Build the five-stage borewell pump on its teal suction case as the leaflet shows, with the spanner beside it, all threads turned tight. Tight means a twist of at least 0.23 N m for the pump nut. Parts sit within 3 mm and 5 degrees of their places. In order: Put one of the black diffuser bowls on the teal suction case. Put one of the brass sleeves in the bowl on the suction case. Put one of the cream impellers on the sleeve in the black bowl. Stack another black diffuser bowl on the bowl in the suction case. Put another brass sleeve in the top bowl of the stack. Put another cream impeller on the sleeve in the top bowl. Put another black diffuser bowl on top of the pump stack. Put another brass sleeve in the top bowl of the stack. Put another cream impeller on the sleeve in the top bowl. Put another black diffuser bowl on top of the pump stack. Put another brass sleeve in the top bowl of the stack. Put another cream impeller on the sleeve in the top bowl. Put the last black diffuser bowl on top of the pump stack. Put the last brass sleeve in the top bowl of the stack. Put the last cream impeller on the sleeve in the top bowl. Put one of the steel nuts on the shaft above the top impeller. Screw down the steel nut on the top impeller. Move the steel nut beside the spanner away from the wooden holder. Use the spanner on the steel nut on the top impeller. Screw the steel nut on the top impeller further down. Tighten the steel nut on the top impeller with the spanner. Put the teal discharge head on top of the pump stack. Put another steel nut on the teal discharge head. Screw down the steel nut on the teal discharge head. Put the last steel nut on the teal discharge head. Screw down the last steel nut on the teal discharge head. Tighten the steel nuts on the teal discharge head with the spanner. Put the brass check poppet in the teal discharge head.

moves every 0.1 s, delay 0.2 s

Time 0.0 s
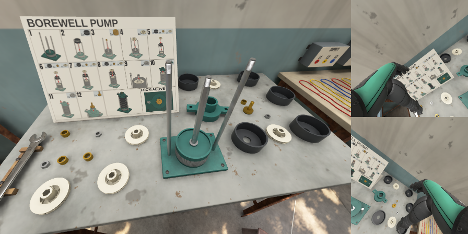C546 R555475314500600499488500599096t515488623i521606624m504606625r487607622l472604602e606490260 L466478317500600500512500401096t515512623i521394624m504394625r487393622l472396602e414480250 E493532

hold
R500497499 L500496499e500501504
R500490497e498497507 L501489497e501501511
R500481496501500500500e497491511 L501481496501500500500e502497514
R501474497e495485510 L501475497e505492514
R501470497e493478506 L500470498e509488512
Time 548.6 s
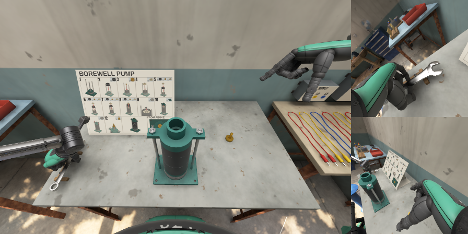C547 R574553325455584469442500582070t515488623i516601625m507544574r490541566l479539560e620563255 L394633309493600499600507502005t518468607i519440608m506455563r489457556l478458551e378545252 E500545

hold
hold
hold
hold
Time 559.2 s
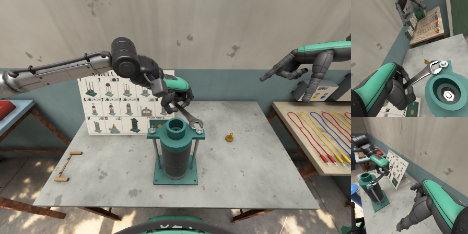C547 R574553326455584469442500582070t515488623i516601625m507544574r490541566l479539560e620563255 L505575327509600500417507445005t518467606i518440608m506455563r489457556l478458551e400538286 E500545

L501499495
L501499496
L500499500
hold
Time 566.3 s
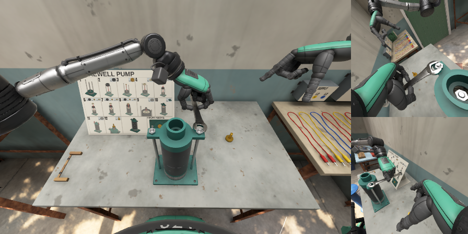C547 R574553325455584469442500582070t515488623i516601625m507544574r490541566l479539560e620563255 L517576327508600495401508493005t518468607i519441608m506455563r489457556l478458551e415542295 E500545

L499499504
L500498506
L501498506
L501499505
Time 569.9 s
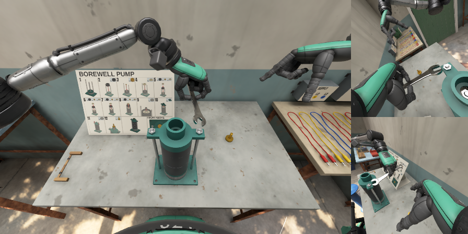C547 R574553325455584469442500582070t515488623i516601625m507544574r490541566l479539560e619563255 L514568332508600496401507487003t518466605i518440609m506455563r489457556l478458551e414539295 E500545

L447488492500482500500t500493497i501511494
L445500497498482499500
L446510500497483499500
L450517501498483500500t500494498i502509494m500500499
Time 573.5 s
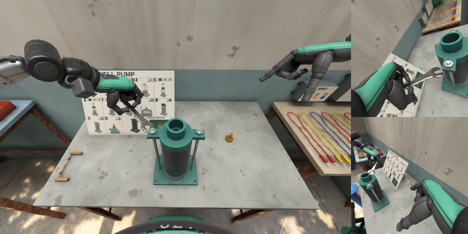C547 R574554326455584469442500582070t515488623i516601625m507544574r490541566l479539560e620563255 L467574326508600502430507429005t518468607i518441609m506455564r490457558l478459552e379537257 E500545

hold
hold
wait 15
L495498504
L490498509500499500500
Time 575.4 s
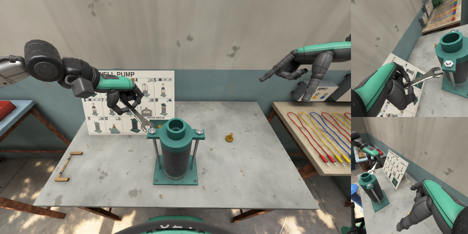C547 R574554326455584469442500582070t515488623i516601625m507544574r490541566l479539560e620563255 L467574326508600502430507429005t518468607i518441609m506455564r490457558l478459552e379537257 E500545

L487505510500494499500
L488514508500488499500
L488523506499483499500
L487527505499481499500
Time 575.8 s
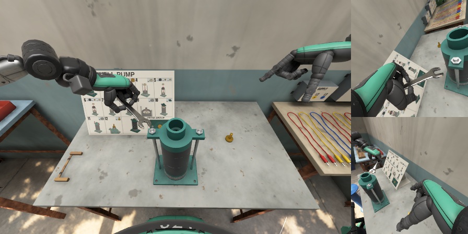C547 R574554326455584469442500582070t515488623i516601625m507544574r490541566l479539560e620563255 L462576329509600503436507423005t518468607i518441609m506455564r490457558l478459552e378537255 E500545

L487529505500480499500e498501494
L487530506500480500500
L487528506500480500500
L487526505499480499500
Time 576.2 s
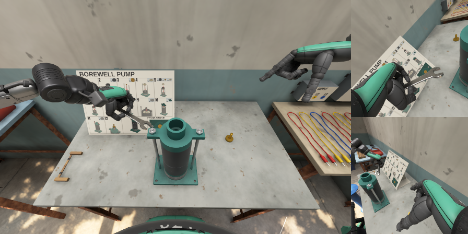C547 R574553326455584469442500582070t515488623i516601625m507544574r490541566l479539560e620563255 L457588332509599504459508409005t518468607i518441609m506455564r490457558l478459552e377538253 E500545

L487523505500480499500
L487520505500480499500
L487517505500480499500
L487514505500480499500
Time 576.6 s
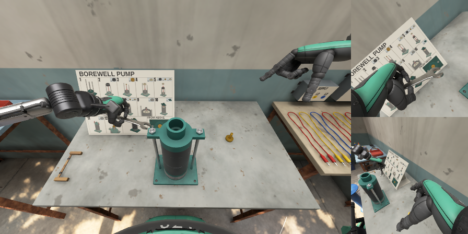C547 R574553326455584469442500582070t515488623i516601625m507544574r490541566l479539560e620563255 L452598334509599506487507401005t518468607i518441609m506455564r490457558l478459552e378541253 E500545

L487510504500480500500
L487507504500480500500
L487504503500480500500
L487502503500480499500
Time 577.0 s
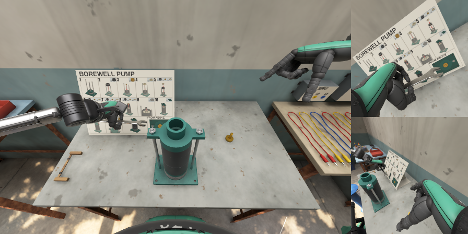C547 R574553325455584469442500582070t515488623i516601625m507544574r490541566l479539560e620563255 L446602336509599508515507401005t518468607i518441609m506455564r490457558l478459552e379543255 E500545

L486498503500480499500
L486497501500480500500
L484498499500480500500
L483500496500480500500
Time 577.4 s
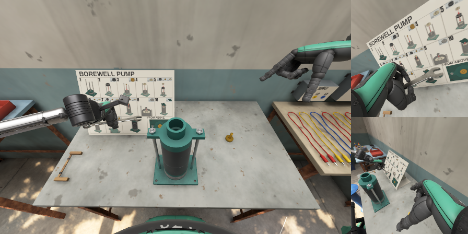C547 R574553326455584469442500582070t515488623i516601625m507544574r490541566l479539560e620563255 L441603337508599511539507408005t518468607i518441609m506455564r490457558l478459552e380545257 E500545

L481502493501481500500
L480504491501481500500
L478506488500480499500e499498497
L477508486500480499500
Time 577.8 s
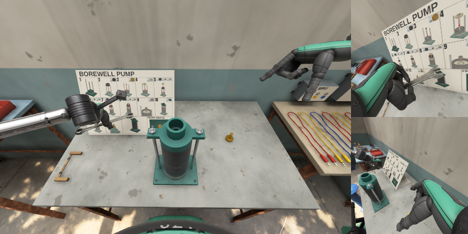C547 R574553325455584469442500582070t515488623i516601625m507544574r490541566l479539560e620563255 L434603336505599513563507422005t518468607i518441609m506455564r490457558l478459552e380546258 E500545

L476509484501480500500
L475511482501480500500
L473513479501480500500
L472515477501480500500
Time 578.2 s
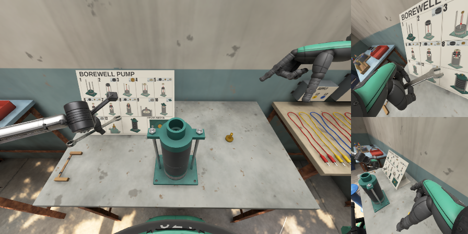C547 R574553326455584469442500582070t515488623i516601625m507544574r490541566l479539560e620563255 L423608329502599516584507446005t518468607i518441609m506455564r490457558l478459552e379545254 E500545

L471516475500480500500
L471516474500480500500
L470516474500480500500
L470517475501481500500
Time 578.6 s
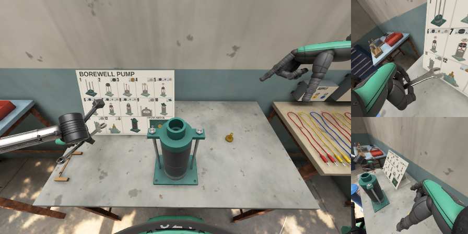C547 R574553326455584469442500582070t515488623i516601625m507544574r490541566l479539560e620563255 L411614319498599517596507472005t518468607i518441609m506455564r490457558l478459552e377545249 E500545

L471517477501481500500
L475517480501483500500
L480516487500489500500
L484515492
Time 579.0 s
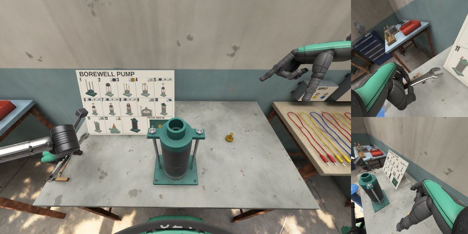C547 R574553326455584469442500582070t515488623i516601625m507544574r490541566l479539560e620563255 L400622310494598517600507498005t518468607i518441609m506455564r490457558l478459552e376543244 E500545

L488514497
L491513498
L494509500
L497505500
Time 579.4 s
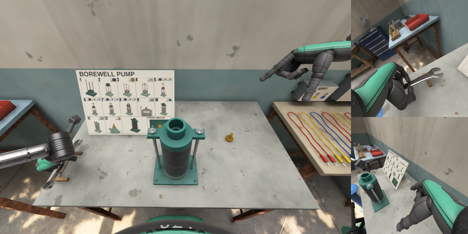C547 R574553326455584469442500582070t515488623i516601625m507544574r490541566l479539560e620563255 L394628308493598516600507502005t518468607i518441609m506455564r490457558l478459552e375544242 E500545

L498502500
hold
hold
hold
